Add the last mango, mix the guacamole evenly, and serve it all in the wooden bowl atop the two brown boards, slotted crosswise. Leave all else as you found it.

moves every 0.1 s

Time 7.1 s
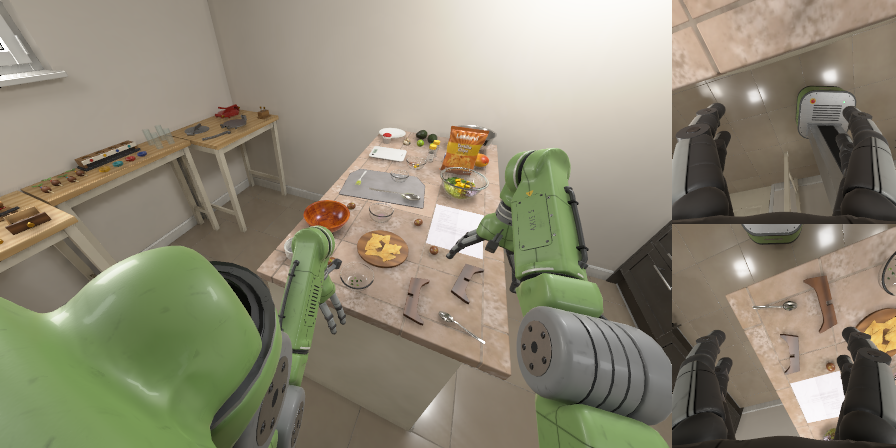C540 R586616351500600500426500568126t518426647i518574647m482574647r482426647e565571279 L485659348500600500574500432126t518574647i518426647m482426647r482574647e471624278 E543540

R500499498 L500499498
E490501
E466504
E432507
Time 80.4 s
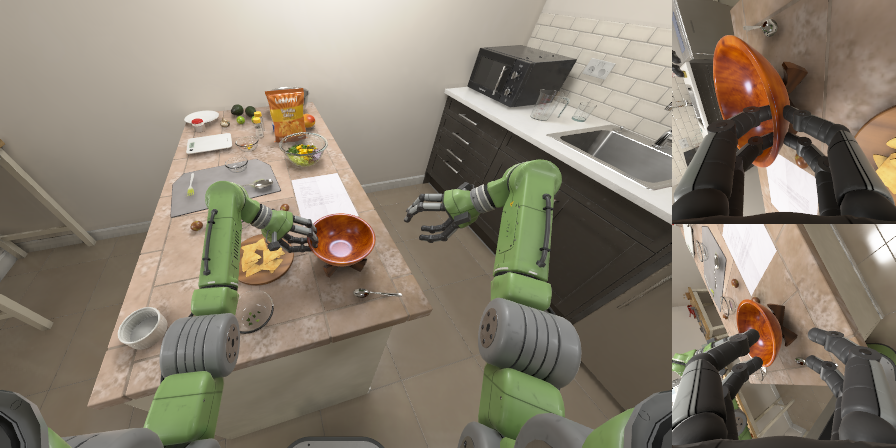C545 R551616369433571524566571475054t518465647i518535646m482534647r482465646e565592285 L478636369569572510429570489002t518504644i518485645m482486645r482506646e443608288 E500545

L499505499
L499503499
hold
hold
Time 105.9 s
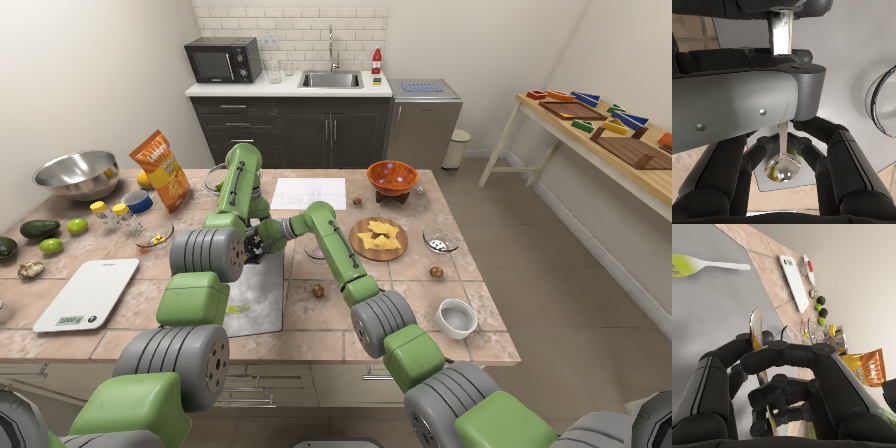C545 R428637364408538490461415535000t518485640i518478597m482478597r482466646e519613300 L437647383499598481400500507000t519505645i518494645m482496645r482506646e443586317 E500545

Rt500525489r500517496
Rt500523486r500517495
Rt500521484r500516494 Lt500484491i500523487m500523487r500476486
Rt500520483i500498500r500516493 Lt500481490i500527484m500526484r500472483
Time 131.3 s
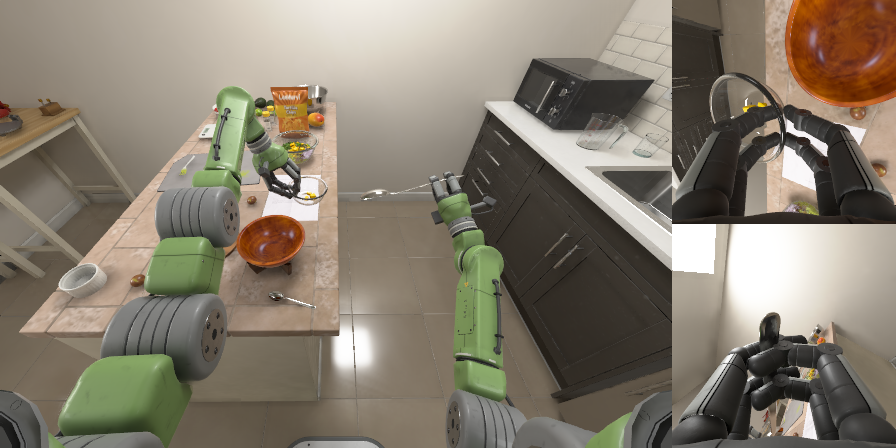C545 R565594394483470594539585534000t519515626i518484595m482480596r482509625e552620261 L464612399537593502407537496000t519505645i518489645m482490645r482504646e444567322 E500545

Rm500495501 B521445529
Rm500494500 B521448528
Rm500493499 B520450527
B519452525
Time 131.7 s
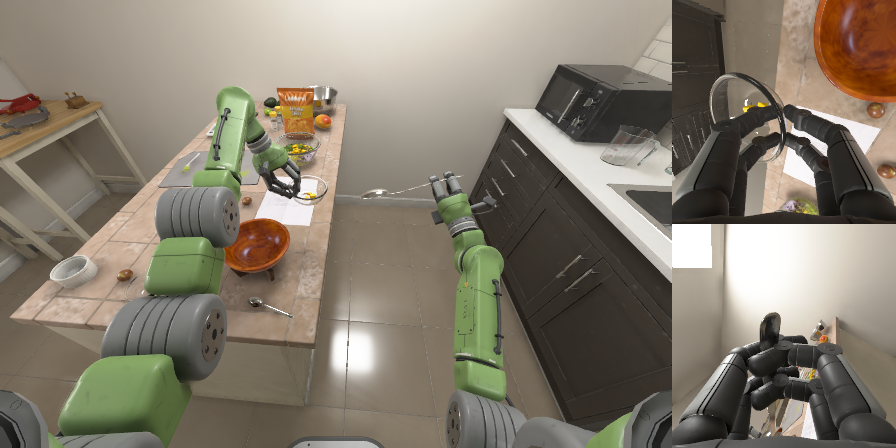C545 R565594394483470594539585534000t519515626i518484595m482479597r482508625e552620261 L464612399537593502407537496000t519505646i518489645m482490645r482504646e444567322 E500545

B517455524
Rm500499501 B516458523
Rm500498502 B516459522
Rm500497503 B515461520
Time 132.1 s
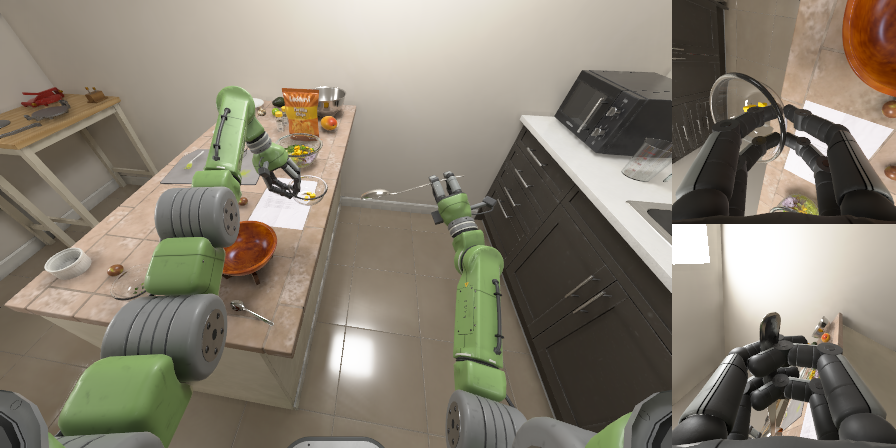C545 R565594393483470594540585534000t519515625i518484595m482480596r482509625e553620261 L464612399537593502407537496000t519505646i518489645m482490645r482504646e444567322 E500545

Rm500496502 B514464519
Rm500495501 B512468517
Rm500494499 B511470516
B510473514
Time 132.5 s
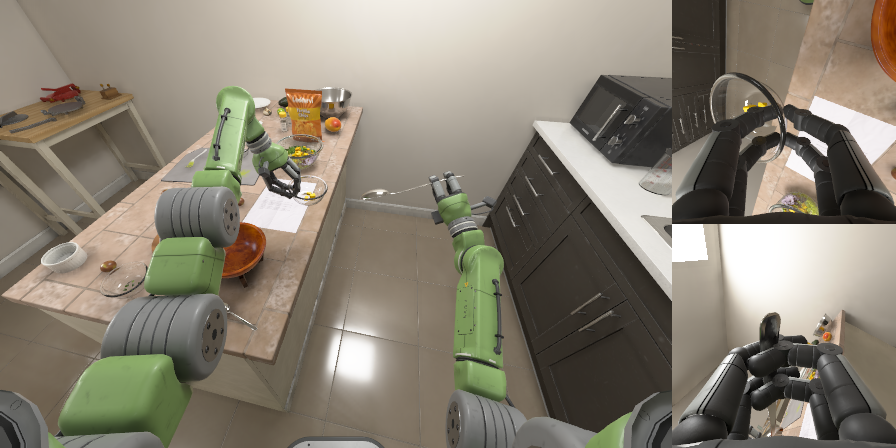C545 R565594393483471594539585534000t519515625i518484595m482480596r482509625e552620260 L464612399537593501407537496000t519505646i518489645m482490645r482504646e444567321 E500545

Ri500493499m500498501 B510476513
Rm500497502 B508479511
B507482510
Rm500495501 B506485508
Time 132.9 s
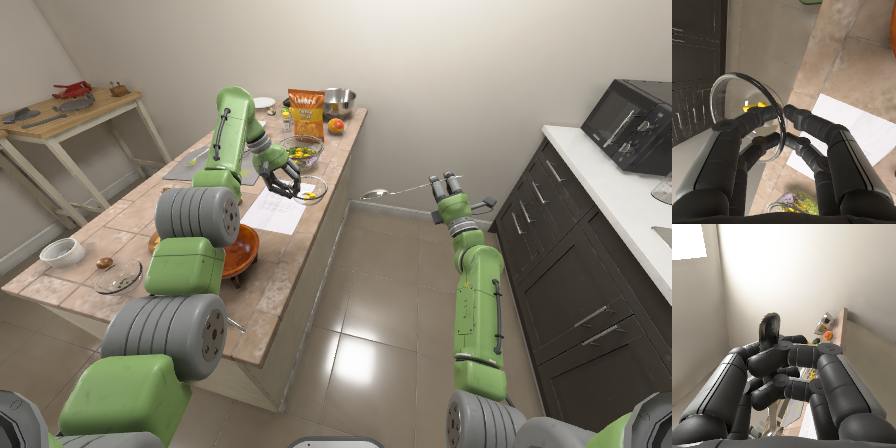C545 R565594393483470594539585534000t519515626i518484595m482480596r482509625e552620260 L464612399537593501407537496000t519505646i518489645m482490645r482504646e444567321 E500545

Ri500493499m500494500 B505488506
Rm500493499 B503491505
B502494503
B501497502
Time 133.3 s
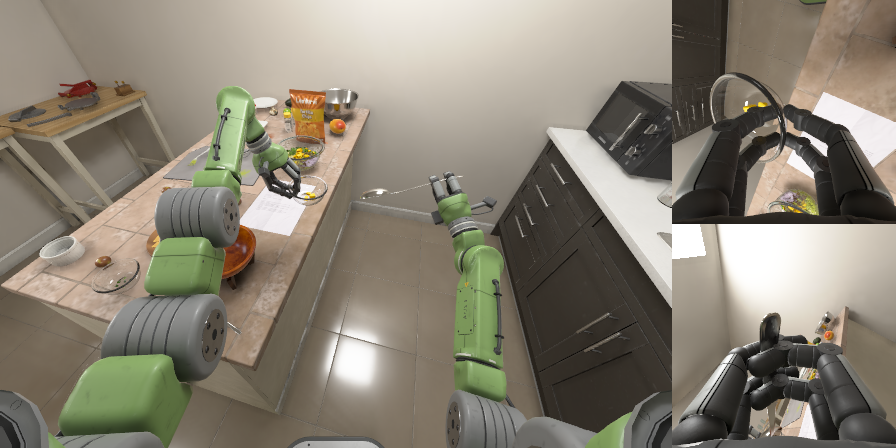C545 R565594393483470594539585534000t519515626i518484595m482479597r482508626e552620260 L464612399537593501407537496000t519505646i518489645m482490645r482504646e444567321 E500545

Rm500499501 B502498502
Rm500498502 B507495505
Rm500497503 B515490509
Rm500496502 B522485513
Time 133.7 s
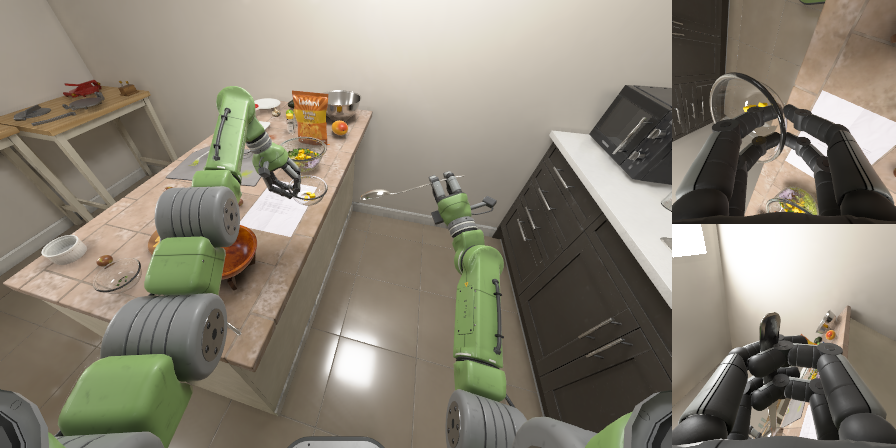C545 R565593394483470594540585534000t519515626i518484595m482480596r482509625e554620263 L465611400538593502408538496000t519505646i518489645m482490645r482504646e445567324 E500545

Rm500495501 B528481516
Rm500494499 B534477520
B539473524
Rm500498502 B544470527
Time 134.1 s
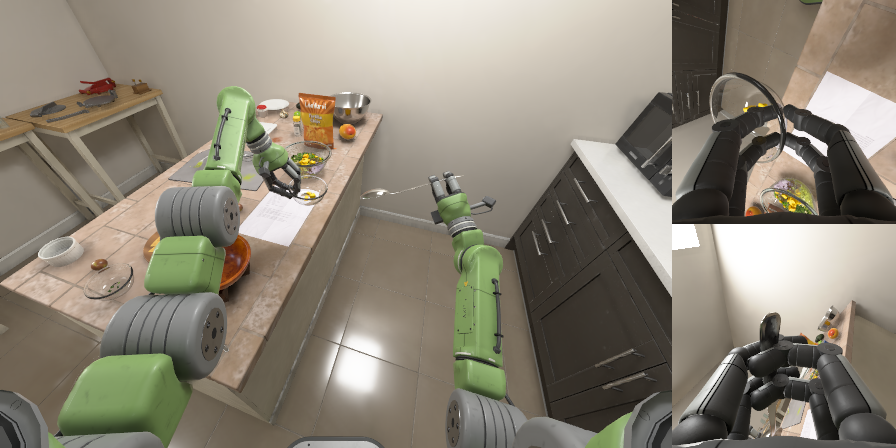C545 R565594394483471594540585534000t519515625i518484595m482479596r482509625e553620261 L464612400538593502407538496000t519505646i518489645m482490645r482504646e444567322 E500545

Rm500497503 B547469528
Rm500496502 Li500519490r500480489 B550468529
Rm500495501 B551466531
Rm500494499 B553465532
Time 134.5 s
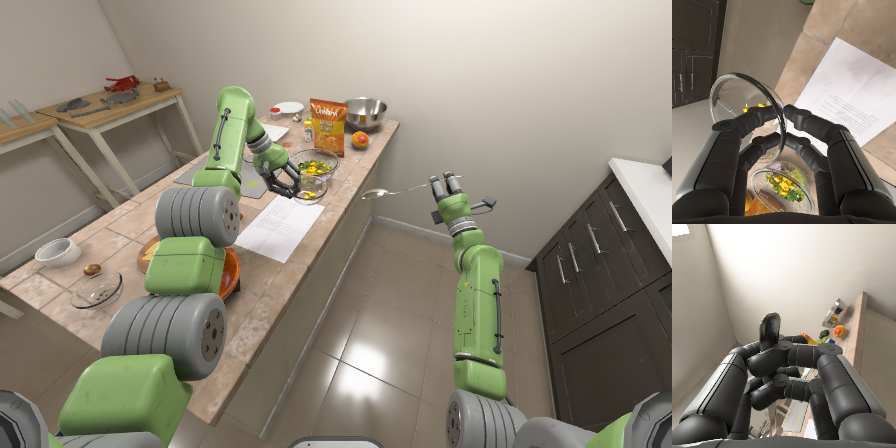C545 R565594394483470594540585534000t519515625i518484595m482480597r482509625e553620261 L464612400538593502407538496000t519505646i518489645m482490645r482505646e444567322 E500545

Rm500493499 B552466532
B551466531
B549467529
Rm500499501 B547469528
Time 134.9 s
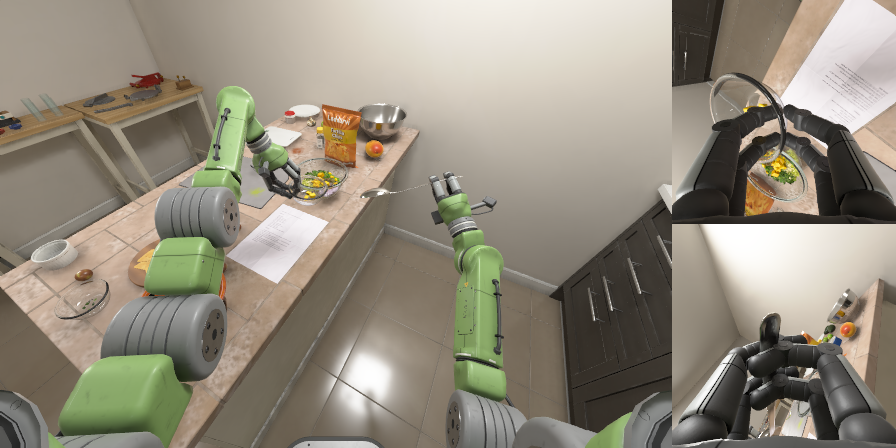C545 R565594393483470594540585534000t519515626i518484594m482479597r482508626e553620260 L464612399537593501407537496000t519505646i518489645m482490645r482505646e444567321 E500545

Rm500498502 B542472526
Rm500498503 B537475523
Rm500496502 B532479519
Rm500495501 B526483515
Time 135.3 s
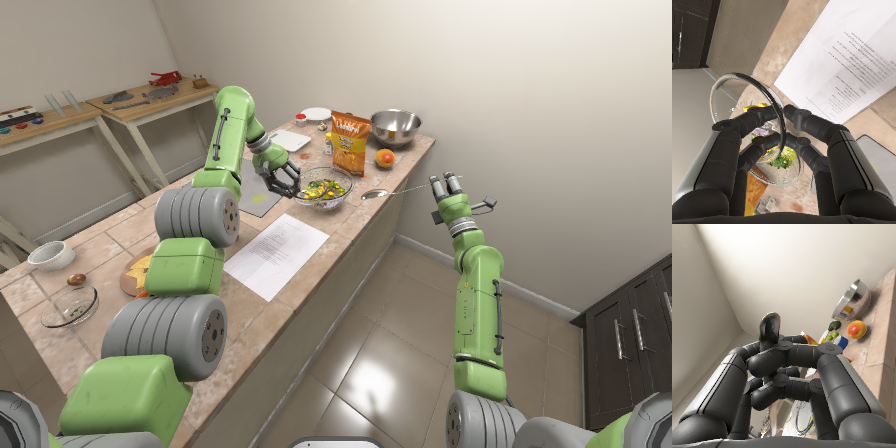C545 R565594393483471594539585534000t519515626i518484594m482480596r482509625e552620259 L464612399537593501407537496000t519505646i518489645m482490645r482505646e444567321 E500545

Rm500494500 B519487512
B512491508
Rm500498502 B506496504
Rm500497503 B505499502
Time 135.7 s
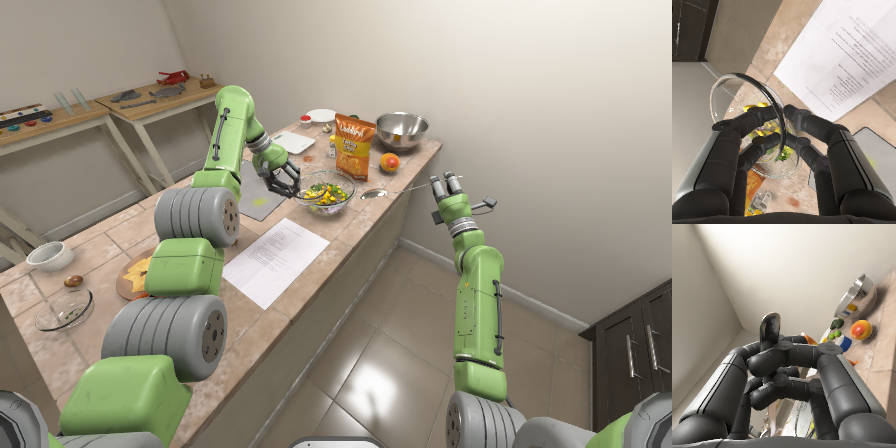C545 R565594393483471594539585534000t519515626i518484595m482479597r482509625e552620259 L464612399537593501407537496000t519505646i518489645m482490645r482505646e444567320 E500545

Rm500496502 B512499505
Rm500495501 B523498510
Rm500494500 B533498514
Rm500493499 B540497517
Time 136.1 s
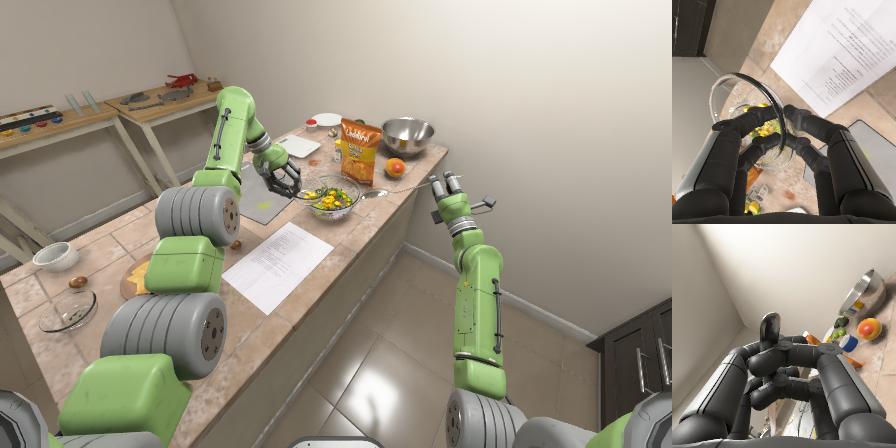C544 R565593395483470594540585534000t519515625i518484595m482479597r482509625e553620264 L464611400537593502407537496000t519505646i518489645m482490645r482505646e444567325 E500545

B544496519
B545496520
Rm500499501 B544497519
Rm500498502 B540497517
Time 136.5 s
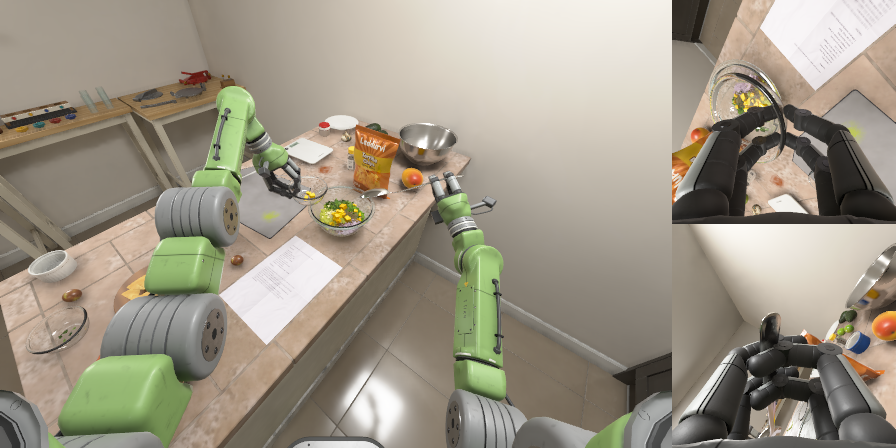C545 R565594393483471594539585534000t519515625i518484595m482479597r482508626e553620259 L464612399537593501407537496000t519505646i518489645m482490645r482505646e444567321 E500545

Rm500498503 B534498515
Rm500496502 B525498512
Rm500495501 B516499507
Rm500494500
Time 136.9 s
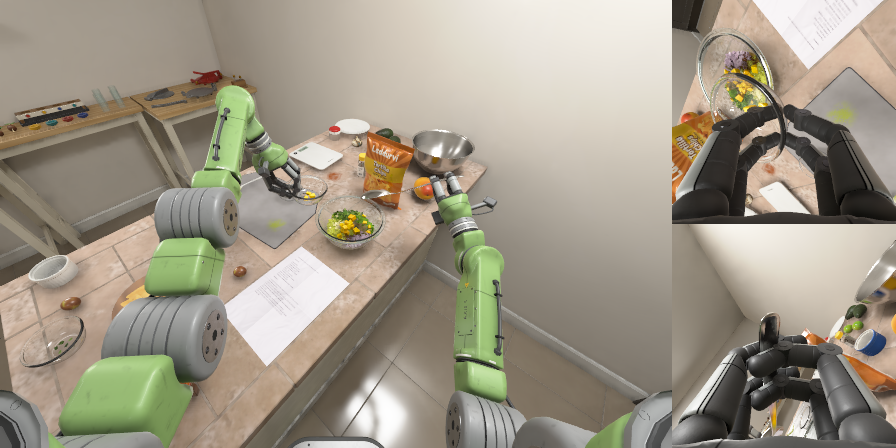C545 R565594393483471594540585534000t519515626i518484594m482480596r482509625e553620258 L464612398538593501407538496000t519505646i518489645m482490645r482505646e444567320 E500545

hold
Rm500498502
Rm500497503
Rm500496502
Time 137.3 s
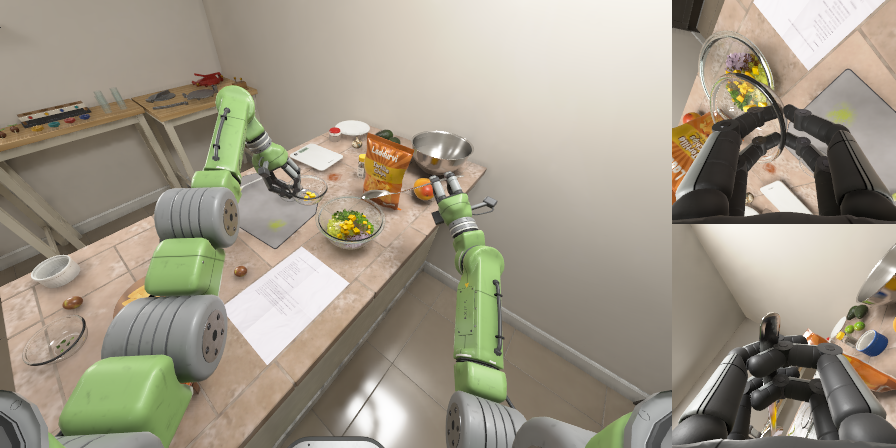C545 R565593393483470594540585534000t519515626i518484594m482480597r482509625e553620262 L464611399538593502407538496000t519505646i518489645m482490645r482505646e444567323 E500545

Rm500495501
Rm500494500
Rm500493499
hold
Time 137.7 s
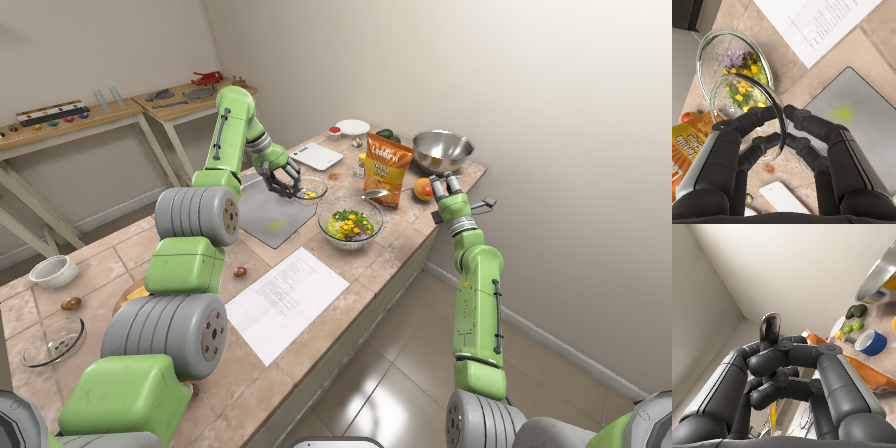C545 R565594393483471594540585534000t519515626i518484594m482479597r482508625e553620260 L464612399537593501407538496000t519505646i518489645m482490645r482505646e444567321 E500545

hold
R502497508500499501500m500499501e501499502 L499499487e500512494
R506496521500497501500m500498502 L499500477
R509493534500495501500m500498503 L499502464500501500500
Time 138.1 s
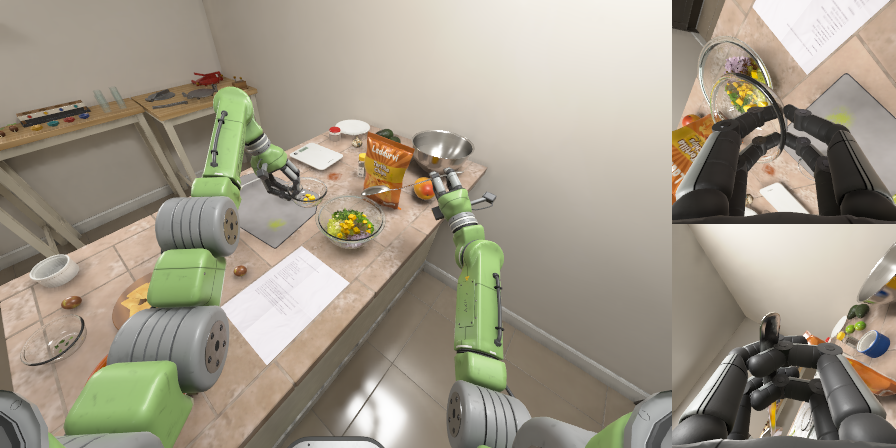C545 R566592398481470594538585535000t519515625i518484595m482480596r482509625e555618266 L464611395537593502407537496000t519505646i518489645m482490645r482505646e444571318 E500545

R511492541500494502500m500496502 L499501455
R508494536500495502500m500495501 L500503450499502499500
R503497527500496501500m500494500 L502503449
R493502514 L505504449499503499500
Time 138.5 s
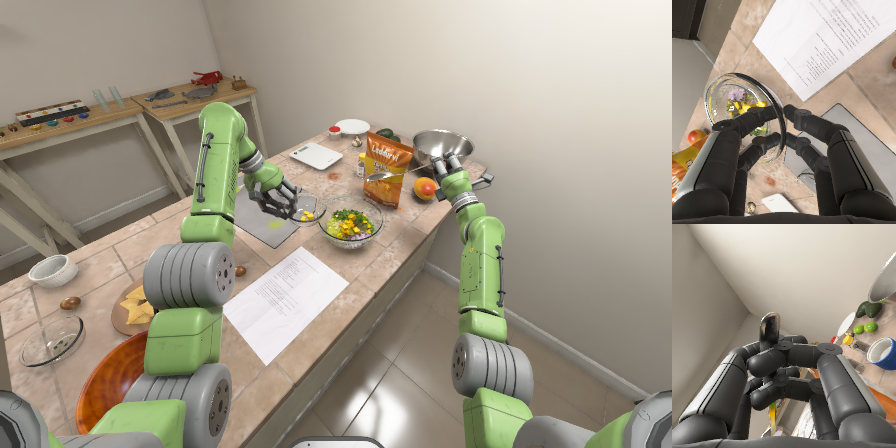C545 R569590413474469592534586539000t519515625i518484595m482479597r482509625e560614282 L464613375537593502407538498000t519505646i518489645m482490645r482505646e445579300 E500545

R485506502m500498501 L510505454499504500500
R482508497m500498502 L520507473498505500500
R483508498m500497503 L529509496498505500500
R486508501m500495501 L530509519499504499500
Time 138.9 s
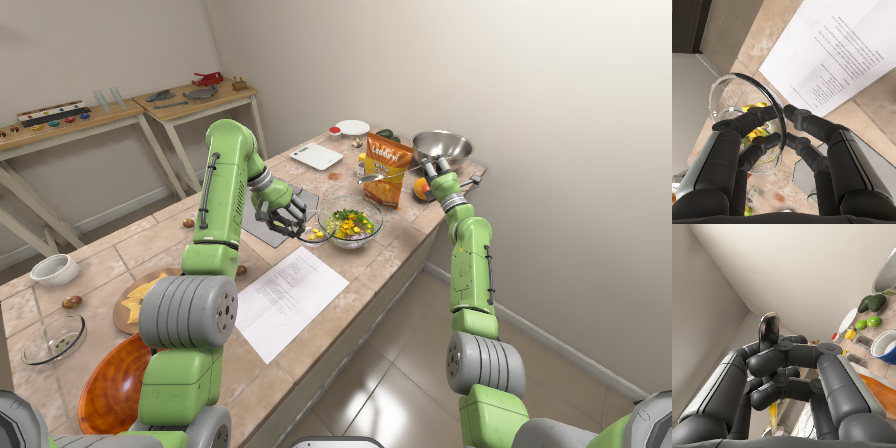C545 R563593415474469592534586539000t519515626i518484594m482480596r482509625e558616283 L473616365537593499407537503000t519505646i518489645m482490645r482505646e449582292 E500545

R490507501i500493499m500494500 L527507535499503499500
Rm500493498 L523504542500502500500
L519502542501502500500
R499497497 L517500542
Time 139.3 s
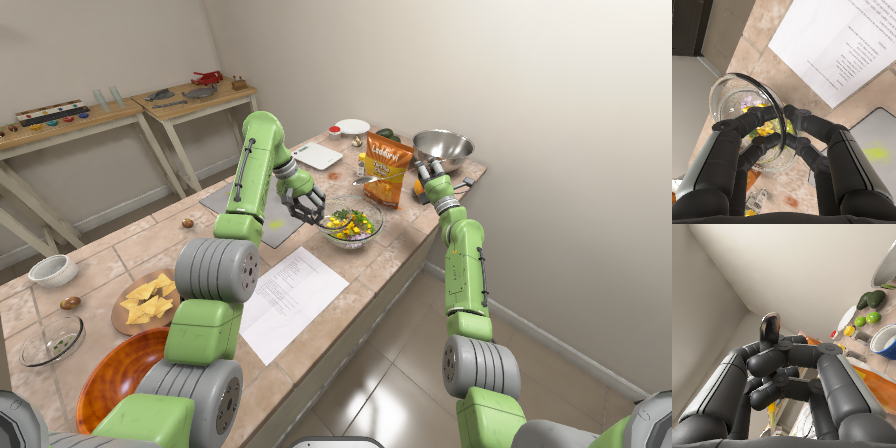C545 R560596414474470592534586538000t519515626i518484594m482479596r482508625e557617281 L483619381537593496407537507000t519505646i518489645m482490645r482505646e453579308 E500545

Rm500499502 L515499541
Rm500498503 L512499536503500501500
Re501499503 L509498530504500503500e510480526
Rm500496501 L506496520505500508500
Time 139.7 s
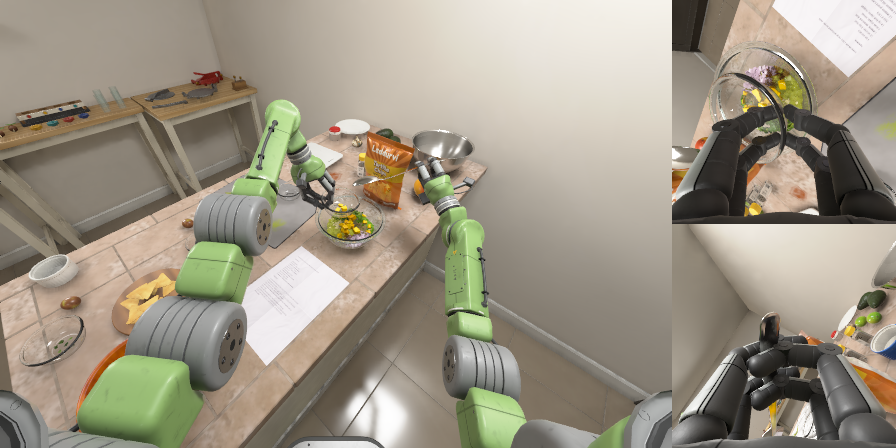C545 R560595414474469592534586538000t519515626i518484594m482480596r482509625e557617281 L489619397535594496407535508000t519505646i518489645m482490645r482505646e458569322 E500545

Rm500495501 L502493510507500513500
Rm500494499 L500491503508500516500
L500491498508500518500
Rm500498502 L500491497508500519500
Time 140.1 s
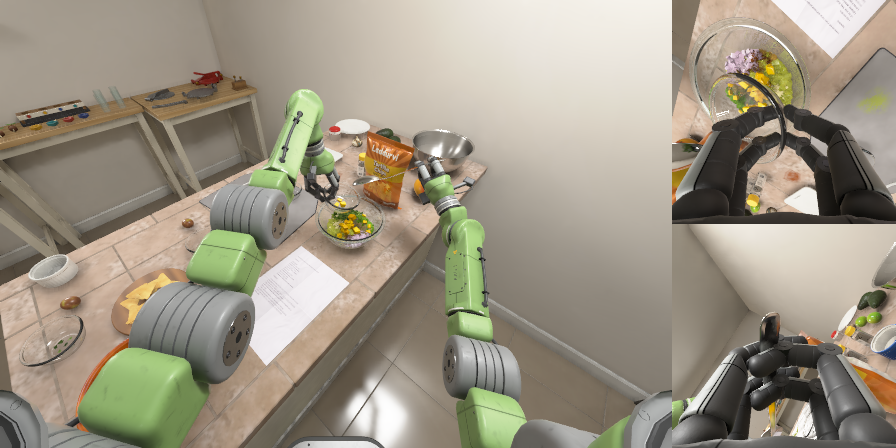C545 R560595414474469592534586538000t519515625i518484594m482479596r482509625e557617281 L489616401513599506401512511000t519505646i518489645m482490645r482505646e465568322 E500545

Rm500497503 L500492497508500519500
Rm500496502 L502492497507499519500
Rm500495501 L503492496507499519500
Rm500494499 L504491495507500519500
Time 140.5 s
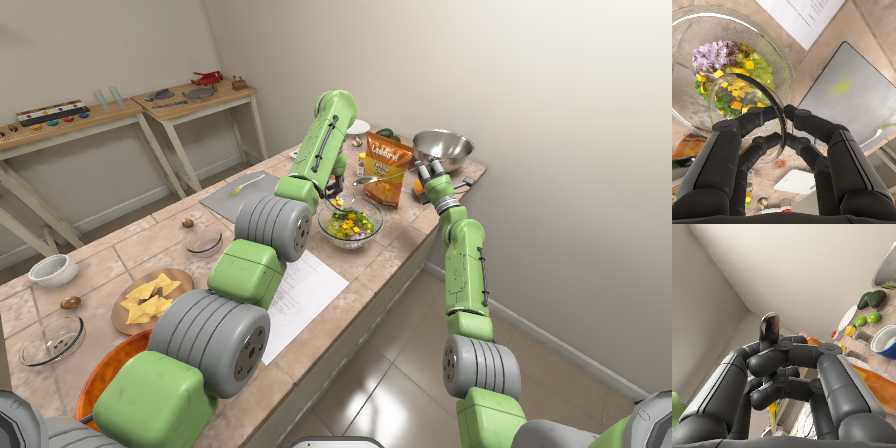C545 R560595414474469592534586538000t519515625i518484594m482480596r482509625e557617281 L489614401484597516402482510000t519505646i518489645m482490645r482505646e475570319 E500545

Rm500493499 L505491495507500519500
L504492495507500517500
L502494496505500513500
Rm500499502 L500496497503500507500
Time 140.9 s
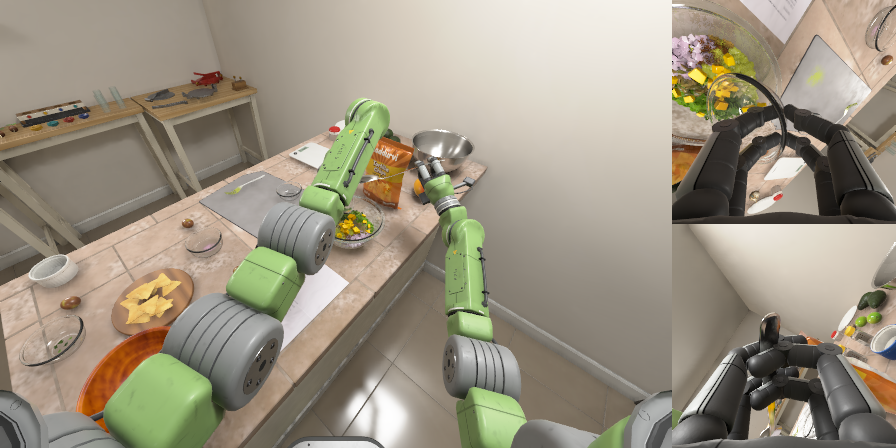C545 R560595414474469592534586538000t519515626i518484594m482479597r482508626e557617282 L490610400461589525410458507000t519505646i518489645m482490645r482505646e483572316 E500545

Rm500498502
Rm500498503
Rm500496502 L499499497500500500500
Rm500495501 L499499497
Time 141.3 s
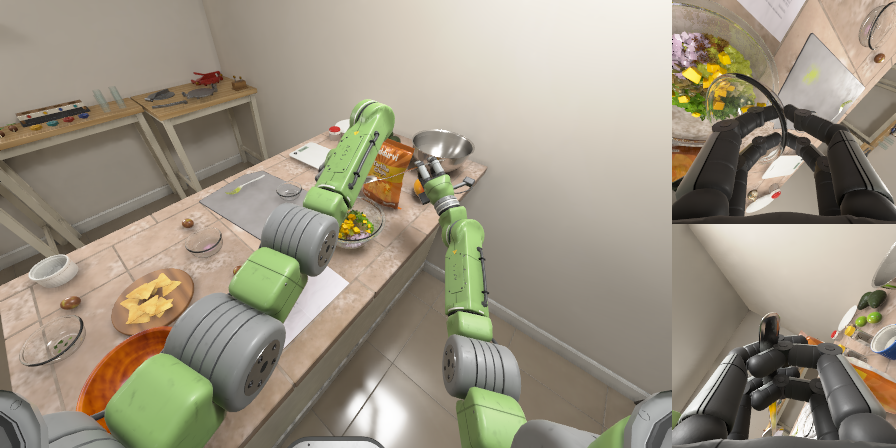C545 R560595414474469592534586538000t519515626i518484594m482480596r482509625e557617281 L491610400459587526411456507000t519505646i518489645m482491645r482505646e484572315 E500545

Rm500494500
hold
Rm500498502
R497498498m500497503 L497499498
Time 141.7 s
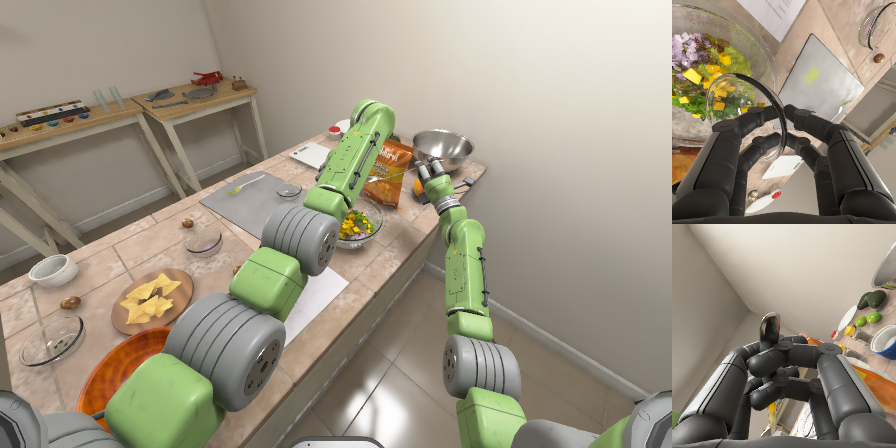C545 R560595414474469592534586538000t519515626i518484594m482479597r482509625e557617282 L491610400459587526411456507000t519505646i518489645m482491645r482505646e484572315 E500545

Rm500496502
Rm500495501
Rm500494500 L498498497
Rm500493499
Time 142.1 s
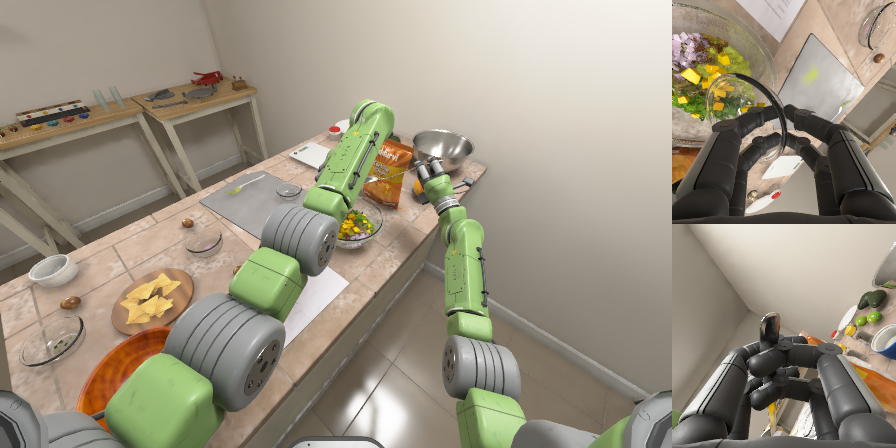C545 R559595414474469592534586538000t519515625i518484594m482479597r482509625e557617281 L490610400459587526411456507000t519505646i518489645m482491645r482505646e484572315 E500545

hold
Lt499489494i501519490m501524486r501480489
R496501499m500499502
R489506500m500498502
